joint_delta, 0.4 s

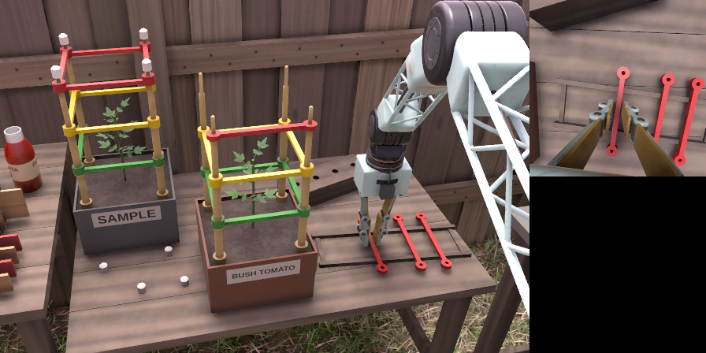R joints 70 73 68 0 40 -6, 359 -910 33, 0 0 -100, -90 -43 0, 21. Torso joints 166. Base. Camera 289 210 1000, 26 -77 -58, -95 -33 1

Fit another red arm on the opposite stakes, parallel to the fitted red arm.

R500500500500500500479 B500500500
